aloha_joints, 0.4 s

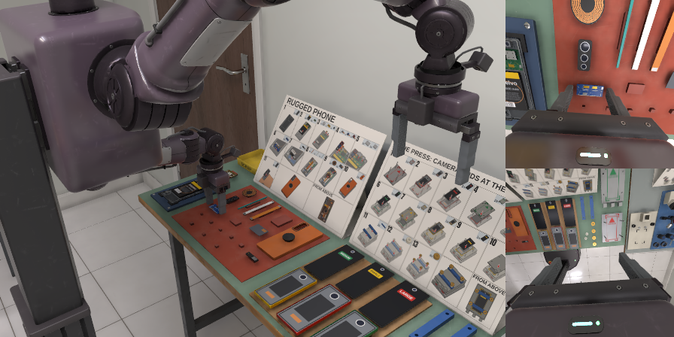R joints -11 133 3 102 -68 38 115, 426 -447 452, 0 0 -100, 0 -100 0, 110. L joints -3 0 9 87 -4 -84 -5, 426 276 25, 0 0 -100, 1 -100 0, 62. Torso joints 855. Base. Camera -194 -896 838, 48 74 -47, 82 -57 -6
[-0.061, -0.005, 0.157, 1.521, -0.071, -1.459, -0.081, 0.57, -0.190, 2.314, 0.056, 1.788, -1.195, 0.665, 2.015, 1.00, 0.855, 0.000, 0.000, 0.000]

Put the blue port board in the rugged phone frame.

[-0.057, -0.002, 0.155, 1.507, -0.070, -1.450, -0.080, 0.39, -0.191, 2.314, 0.056, 1.788, -1.195, 0.665, 2.015, 1.00, 0.855, 0.000, 0.000, 0.000]
